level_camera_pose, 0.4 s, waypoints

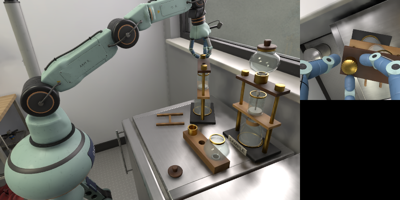R 231 285 932, 18 98 8, -52 17 -84, 36, tips 0 -26 147, 23 13 147, -23 13 146. Base. Camera 589, -5 48 88, 99 11 0
R558571483518598508448517416036t500500500i500500500m500500500 B500500500

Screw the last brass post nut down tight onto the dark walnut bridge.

R558571483517598508532502405036
